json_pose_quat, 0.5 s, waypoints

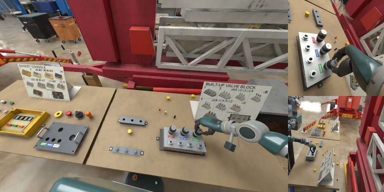R 400 -266 148, 2 1 -100, 65 76 2, 20, tips 14 27 124, 25 63 126, 6 61 126, -9 40 58, -21 40 52. Base. Camera 129 10 697, 64 13 -76, 19 -98 0
{"arm": {"position": [0.400, -0.266, 0.148], "rotation": [0.008, 0.348, 0.938, 0.006], "gripper": 0.020, "thumb": [0.014, 0.027, 0.124], "index": [0.025, 0.063, 0.126], "middle": [0.006, 0.061, 0.126], "ring": [-0.009, 0.040, 0.058], "little": [-0.021, 0.040, 0.052]}, "base": [0.000, 0.000, 0.000]}

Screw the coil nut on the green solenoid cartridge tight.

{"arm": {"position": [0.399, -0.265, 0.148], "rotation": [0.009, -0.046, 0.999, 0.002], "gripper": 0.028, "thumb": [0.014, 0.022, 0.124], "index": [0.025, 0.067, 0.126], "middle": [0.005, 0.066, 0.125], "little": [-0.021, 0.040, 0.053]}, "base": [0.000, 0.000, -0.001]}
